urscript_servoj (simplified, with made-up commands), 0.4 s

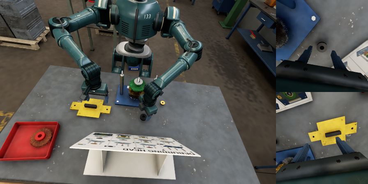R joints 94 28 -101 76 -84 82 -133, 547 -152 105, -1 0 -100, 0 -100 0, 89. L joints 93 18 -112 65 -78 72 -14, 567 115 53, 0 -1 -100, 86 51 0, 63. Torso joints 427. Base. Camera 949 25 713, -63 5 -78, -7 99 12
right: servoj([1.6328, 0.4888, -1.7679, 1.3283, -1.4694, 1.4233, -2.3174])
right: rq_move(48)
left: servoj([1.6224, 0.3084, -1.9606, 1.1401, -1.3600, 1.2491, -0.2498])
left: rq_move(109)
set_torso([0.427])
set_base([0.000, 0.000, 0.0000])

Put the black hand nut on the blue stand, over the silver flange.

right: servoj([1.5831, 0.5919, -1.7887, 1.3474, -1.5080, 1.3708, -2.3956])
left: servoj([1.6222, 0.3092, -1.9600, 1.1403, -1.3604, 1.2491, -0.2508])
